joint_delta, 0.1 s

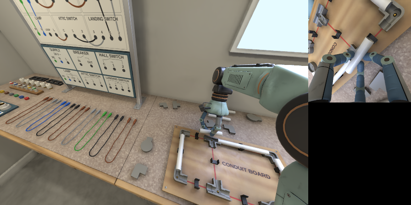R joints 0 16 83 2 96 -1, 409 8 65, -46 4 -89, 89 2 -46, 19, tips 0 -21 147, 12 10 144, -12 10 144. Torso joints 79. Base. Camera 87 224 483, 75 12 -65, 16 -99 0

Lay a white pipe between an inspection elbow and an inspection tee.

R462519491521512607485t500509497i498495498m501495499 B500500500
